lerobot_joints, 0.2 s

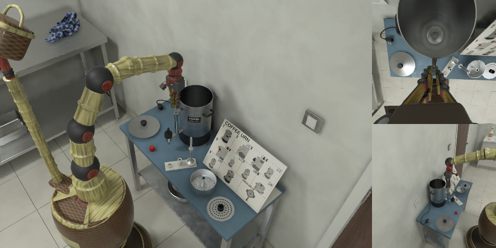R joints 11 8 17 85 0 69 0, 589 -109 333, 0 0 -100, -19 -98 0, 8. Torso joints 103. Base. Camera -473 -905 1557, 57 39 -72, 57 -82 0
{"j1.pos": 11.0, "j2.pos": 7.9, "j3.pos": 17.5, "j4.pos": 85.4, "j5.pos": -0.2, "j6.pos": 69.2, "j7.pos": 0.0, "grip.pos": 6, "t1.pos": 103.5, "forward.pos": 0.0, "left.pos": 0.0, "turn_left.pos": 0.0}

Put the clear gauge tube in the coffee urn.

{"j1.pos": 11.0, "j2.pos": 7.9, "j3.pos": 18.4, "j4.pos": 86.3, "j5.pos": -0.3, "j6.pos": 67.2, "j7.pos": 0.0, "grip.pos": 0, "t1.pos": 103.5, "forward.pos": 0.2, "left.pos": 0.1, "turn_left.pos": 0.0}
